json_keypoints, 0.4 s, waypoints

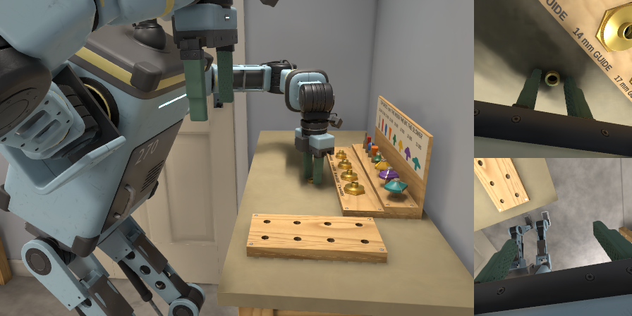R 349 -275 300, 1 -1 -100, 0 -100 1, 110. L 462 167 18, 0 0 -100, 60 -80 0, 34. Base. Camera 509 -751 396, -25 91 -33, 97 25 -4
{"right": {"points": [348.0, -274.0, 420.2, 348.8, -209.7, 299.9, 348.8, -339.7, 300.5]}, "left": {"points": [462.4, 167.3, 138.0, 478.3, 145.7, 18.0, 445.5, 188.9, 18.1]}, "base": [0.0, 0.0, 0.000]}

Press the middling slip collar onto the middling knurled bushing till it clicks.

{"right": {"points": [347.9, -274.1, 420.2, 348.6, -209.7, 299.8, 348.7, -339.7, 300.5]}, "left": {"points": [461.9, 167.5, 134.0, 467.7, 159.4, 14.0, 455.4, 175.5, 14.0]}}
